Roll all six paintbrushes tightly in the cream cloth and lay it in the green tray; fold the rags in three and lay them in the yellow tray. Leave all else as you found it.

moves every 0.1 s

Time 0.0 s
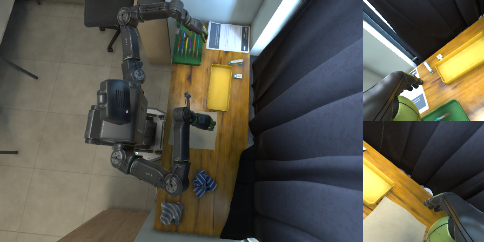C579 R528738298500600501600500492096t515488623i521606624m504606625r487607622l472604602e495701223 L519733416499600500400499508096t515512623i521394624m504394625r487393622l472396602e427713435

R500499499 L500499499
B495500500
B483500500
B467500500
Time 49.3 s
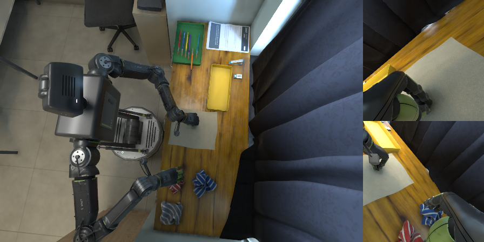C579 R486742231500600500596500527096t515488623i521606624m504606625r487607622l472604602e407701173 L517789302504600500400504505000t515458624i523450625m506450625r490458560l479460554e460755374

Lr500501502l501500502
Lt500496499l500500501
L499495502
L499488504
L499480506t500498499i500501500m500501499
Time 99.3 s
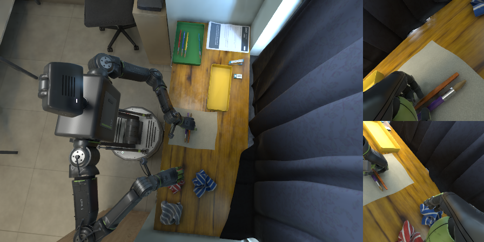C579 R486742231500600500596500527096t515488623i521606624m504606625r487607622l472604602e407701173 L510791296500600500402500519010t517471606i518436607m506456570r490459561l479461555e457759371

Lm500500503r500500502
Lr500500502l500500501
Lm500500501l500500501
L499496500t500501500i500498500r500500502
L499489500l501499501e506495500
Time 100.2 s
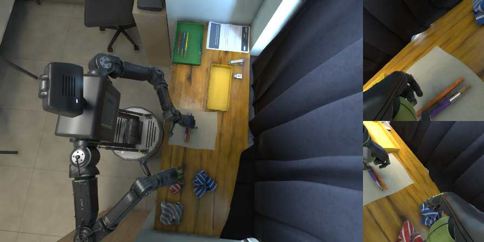C579 R486742231500600500596500527096t515488623i521606624m504606625r487607622l472604602e407701173 L510781298501600500402501519017t517476607i517431607m506456574r490460566l479461559e460755373

L501486542500499497500t499506500i499494500
L501492547499499497500
L502494548499499497500t499505500i499495500e486494544
L501496547500500497500
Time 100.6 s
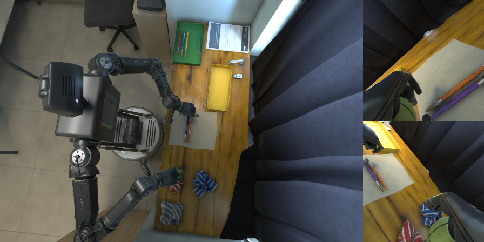C579 R486742232500600500596500527096t515488623i521606624m504606625r487607622l472604602e407701173 L511777317505600499402505518026t516482607i516424607m506456574r490460566l478461559e455754389

L502496547500499497500t499505503i499495503
L502497547499499497500i499497503
L502496548499499496500t499505506i499496506
L501496548500499496500t500503504
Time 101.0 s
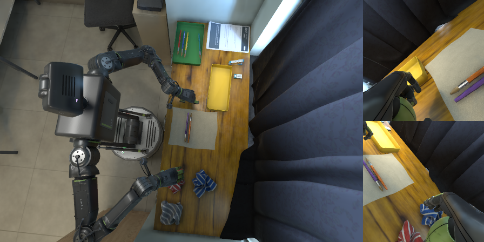C579 R486742231500600500596500527096t515488623i521606624m504606625r487607622l472604602e407701173 L512776337510599498402511517034t515487610i515419611m506456574r490460566l478461559e446750407

L501496547500499497500t500505507i500496507
L502496548500499497500i500497505e474476537
L502496548499500497500t500504507i500495508
L501496547499500497500t500503505i500497505
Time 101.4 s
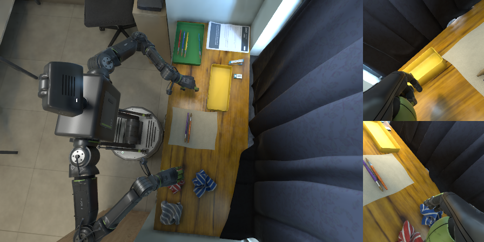C579 R486742232500600500596500527096t515488623i521606624m504606625r487607622l472604602e407701173 L513774357515599498402515516042t515492618i515413620m506456574r490460566l478461559e435740422

L501496547499499496500t500504506i500495506
L502496547500499496500t500503504
L502496547500499497500t501504503i500496502
L502496547500499497500t503504501
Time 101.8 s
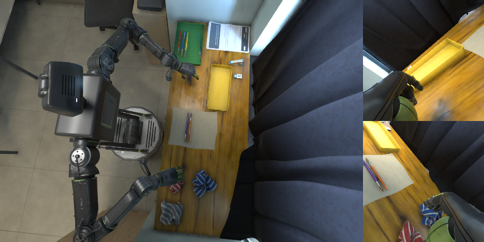C579 R486742232500600500596500527096t515488623i521606624m504606625r487607622l472604602e407701173 L514773375520598497403520515049t515496624i514408625m506456574r490460566l478461559e423727433

L502496546499499496500t502506500i501496500
L502496547499499496500t499505500
L502496547500499497500t498506500i500495500
L502496547500499497500
